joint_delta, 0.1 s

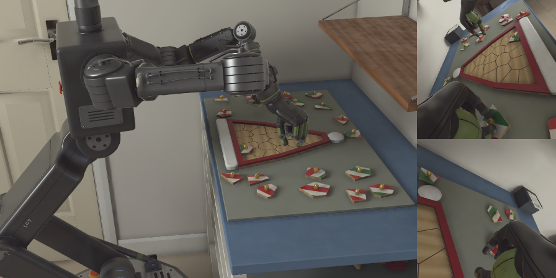R joints 100 32 -113 104 59 -85 115, 522 -169 71, -1 0 -100, 80 -61 -1, 12, tips 15 28 124, 16 66 126, 7 44 73, -10 41 66, -22 39 59. L joints 52 31 -33 79 79 -90 -49, 537 177 71, -1 0 -100, -21 98 0, 0, tips 15 -35 124, 16 -57 125, 6 -44 66, -10 -40 58, -21 -40 53. Torso joints 344. Base. Camera -10 -1425 757, 20 87 -44, 97 -25 -4

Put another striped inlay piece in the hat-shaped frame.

R500530488449484573409499t500500500i500500500m500500500r500500500l500500500 L471465474602377571744499t502485495i502513495m500500497r499499499l500499499 T502 B500500500
